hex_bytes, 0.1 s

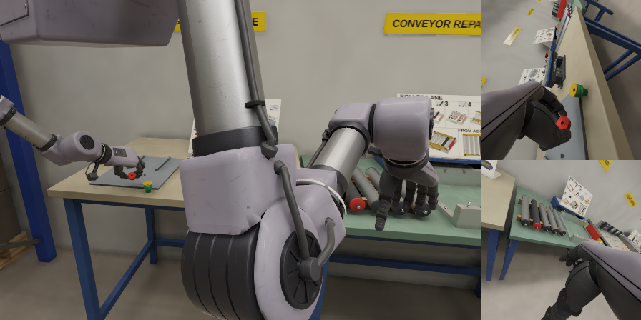R 301 278 495, 0 100 0, 71 0 71, 96, tips 15 -12 123, 26 105 124, 5 106 125, -16 106 122, -40 102 103. L -370 394 931, -10 80 60, -92 16 -37, 20, tips 15 -29 124, 22 -63 125, 5 -64 125, -12 -43 56, -28 -40 51. Base. Camera 444, 1 33 94, 100 -2 0

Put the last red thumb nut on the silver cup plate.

8008008008008008000008008008008008008008008008008008008008008008007DF79A7E676481072FF25800800800800800800800800800800800800800800800800800800
